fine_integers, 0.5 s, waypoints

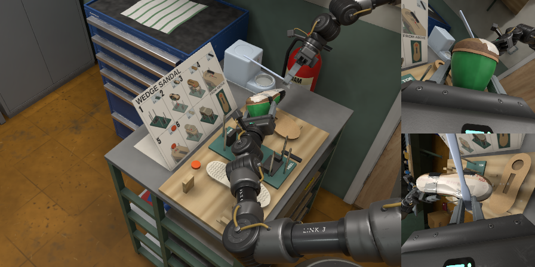R 534 -281 260, 25 67 -70, 29 -74 -60, 17. L 554 -125 242, 24 -97 -6, -85 -24 47, 74. Base. Camera 251 726 1096, 36 -56 -74, -85 -53 0
53417,-28132,26031,-23848,-2471,-4419,1691,55363,-12495,24245,15833,-7000,9996,7358,0,0,0

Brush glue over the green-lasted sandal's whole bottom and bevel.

52023,-25147,30491,-27106,-2998,-6284,10,55296,-12445,24372,15756,-6963,10031,6505,-1,3,-3
